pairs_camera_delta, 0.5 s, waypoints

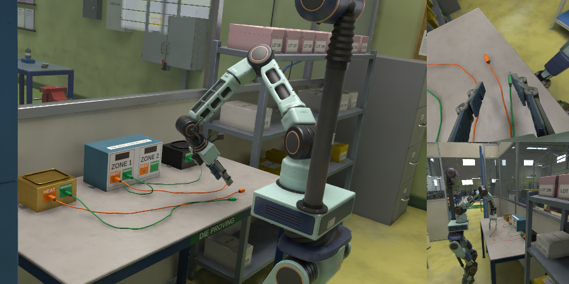R 35 136 1801, 45 68 58, 58 27 -76, 60. Base. Camera 1515, 11 -96 -27

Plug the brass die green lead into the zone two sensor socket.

position x=+27 y=+25 z=-5 rotation rx=-1.1 ry=+11.9 rz=+2.6 | base forward=+0 left=+0 turn_left=+0.0
